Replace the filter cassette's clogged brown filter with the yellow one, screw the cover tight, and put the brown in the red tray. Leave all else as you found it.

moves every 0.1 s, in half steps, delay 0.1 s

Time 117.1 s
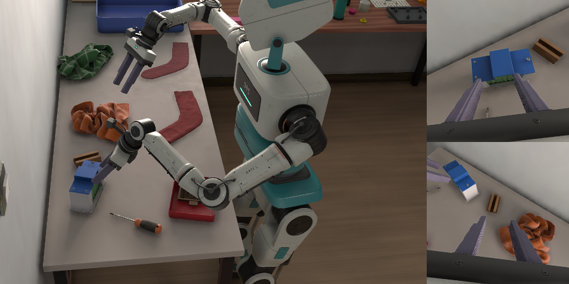C540 R438784658455584469444500583050e514742737 L433820581445582511521501598066e525782524

L581528449501510497500
L584530450499512496500
L584528450499512496500
L584528450499512496500
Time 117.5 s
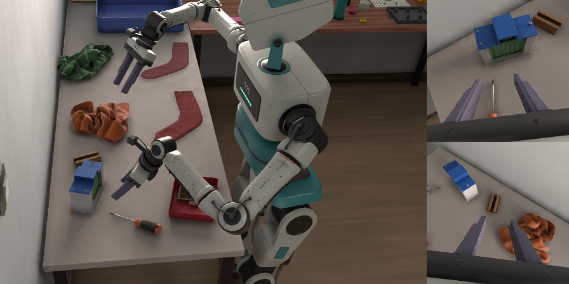C540 R438784658455584469444500583050e514742737 L451826569447583516529500596066e540787508

L584528450501512497500
L578526454501510497500
L569522460499508498500
L553518468499508498500
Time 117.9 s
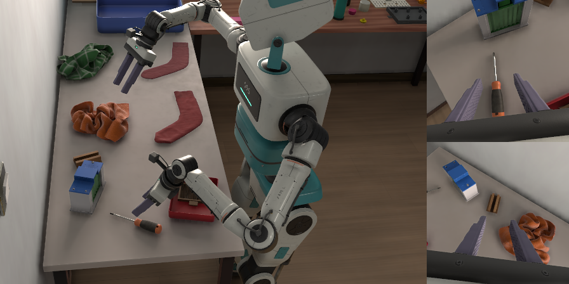C540 R438784658455584469444500583050e514742737 L469831559449584519536500593066e557786495

L535512477
L518508488
L507504496
hold
